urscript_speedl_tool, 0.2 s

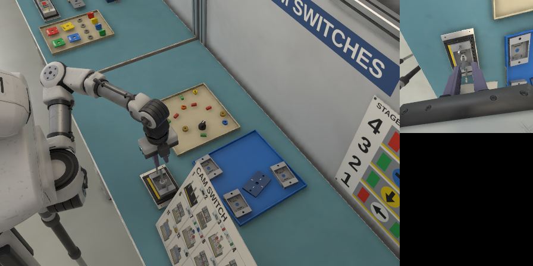R -127 1023 726, 0 100 0, 86 0 51, 22. Base. Camera 1153, 0 77 63, 100 0 0

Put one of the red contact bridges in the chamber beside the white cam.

speedl(in_tool([0.165, 0.128, -0.009, 0.03, 0.00, -0.31]), a=5)
rq_move(186)
set_base([0.000, 0.000, 0.00])
